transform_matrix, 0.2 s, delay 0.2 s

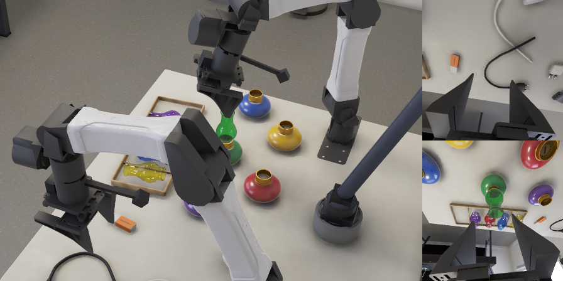R 301 -123 154, 26 10 -96, -44 90 -3, 75. L 397 296 108, -3 -5 -100, 4 100 -5, 75. Camera -78 1066 1100, 25 -72 -65, -93 -36 4
right matrix: -0.861 -0.436 0.262 0.301 -0.425 0.900 0.100 -0.123 -0.279 -0.026 -0.960 0.154; gripper: 0.075
left matrix: -0.999 0.039 -0.030 0.397 0.040 0.998 -0.047 0.296 0.028 -0.048 -0.998 0.108; gripper: 0.075

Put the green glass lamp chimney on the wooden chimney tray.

right matrix: -0.862 -0.436 0.258 0.298 -0.423 0.900 0.108 -0.117 -0.279 -0.016 -0.960 0.125; gripper: 0.064
